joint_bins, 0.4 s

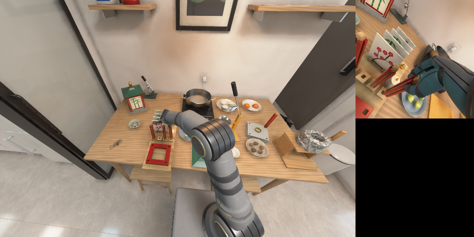R joints -35 33 1 93 -45 30 70, 529 268 192, 0 0 -100, 100 0 0, 13, tips 13 25 104, 20 50 106, 5 50 105. Torso joints 565. Base. Head 6 46. Camera 20 168 788, 69 7 -72, 10 -100 0

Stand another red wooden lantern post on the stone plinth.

133 81 135 159 141 142 112 0 128 128 128 128 128 128 128 128 128 128 128 128 128 128 128
